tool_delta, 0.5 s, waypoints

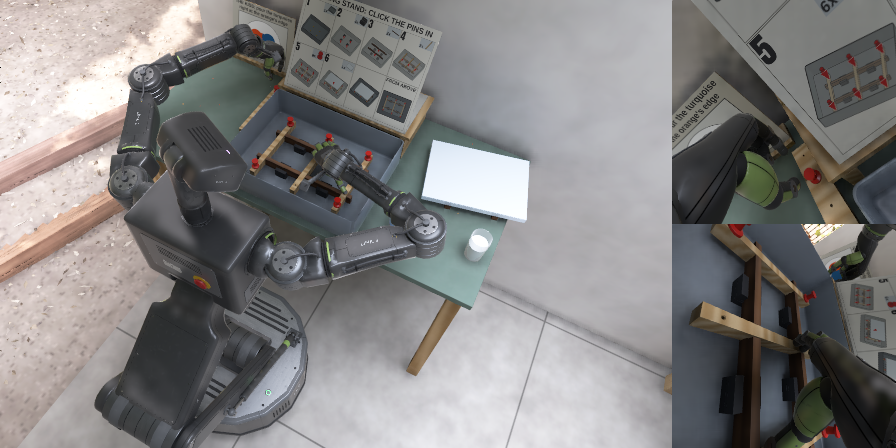R 51 1165 941, 28 94 19, -49 -3 87, 96, tips 14 -36 106, 21 126 110, 4 126 111, -13 128 108, -30 122 87. L -137 1107 1308, 3 100 5, -54 6 -84, 19, tips 15 -23 124, 15 -71 125, 6 -43 73, -10 -40 66, -22 -39 60. Base. Camera 2002, 5 84 55, 100 -6 0

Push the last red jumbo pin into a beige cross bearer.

R506494517508501497500t502501501i509478510m501499501r500500500l500501499 L501500520500500500501t500501500i500501500m500499499r500500500l501500499
